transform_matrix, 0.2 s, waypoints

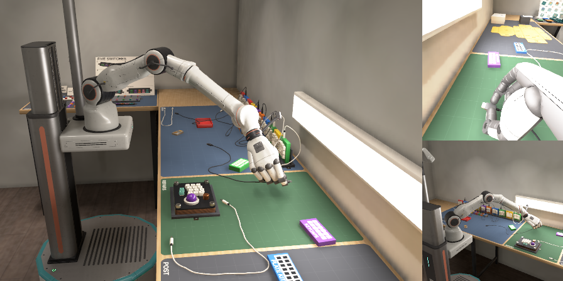R 776 -520 38, 51 -10 -85, -20 -98 0, 1, tips 24 49 154, 26 80 157, 9 63 91, -14 60 82, -31 59 74. Base. Camera 350 -1707 659, 12 93 -35, 99 -13 1
matrix: 0.837 -0.195 0.511 0.776 -0.166 -0.981 -0.102 -0.520 0.522 0.001 -0.853 0.038; gripper: 0.001; thumb: 0.024 0.049 0.154; index: 0.026 0.080 0.157; middle: 0.009 0.063 0.091; ring: -0.014 0.060 0.082; little: -0.031 0.059 0.074
base: 0.000 0.000 0.000

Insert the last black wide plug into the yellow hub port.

matrix: 0.842 -0.182 0.508 0.753 -0.147 -0.983 -0.109 -0.501 0.520 0.017 -0.854 0.075; thumb: 0.025 0.052 0.153; index: 0.026 0.077 0.156; middle: 0.009 0.063 0.092; ring: -0.015 0.060 0.081
